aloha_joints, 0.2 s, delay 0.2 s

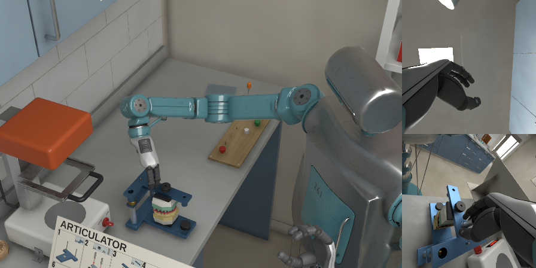R joints 54 50 -27 75 93 -99 -68, 483 -358 1064, 0 0 -100, 12 99 0, 21, tips 15 29 124, 24 66 126, 6 65 125. L joints 0 8 -1 138 6 25 -5, 384 216 1344, 85 -7 52, 53 9 -84, 36, tips 15 -21 124, 24 -72 126, 6 -72 125. Torso joints 387. Base. Camera 841 831 2207, -31 -72 -62, -92 40 0
[0.000, 0.148, -0.019, 2.404, 0.100, 0.443, -0.095, 0.38, 0.015, -0.021, 0.124, 0.024, -0.072, 0.126, 0.006, -0.072, 0.125, 0.950, 0.875, -0.463, 1.317, 1.628, -1.736, -1.190, 0.22, 0.015, 0.029, 0.124, 0.024, 0.066, 0.126, 0.006, 0.065, 0.125, 0.387, 0.000, 0.000, 0.000]

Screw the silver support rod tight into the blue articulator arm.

[0.000, 0.147, -0.019, 2.404, 0.100, 0.442, -0.095, 0.38, 0.015, -0.021, 0.124, 0.024, -0.072, 0.126, 0.006, -0.072, 0.125, 0.949, 0.874, -0.464, 1.316, 1.627, -1.735, -1.188, 0.12, 0.015, 0.033, 0.124, 0.024, 0.059, 0.125, 0.006, 0.060, 0.125, 0.387, 0.000, 0.000, 0.000]
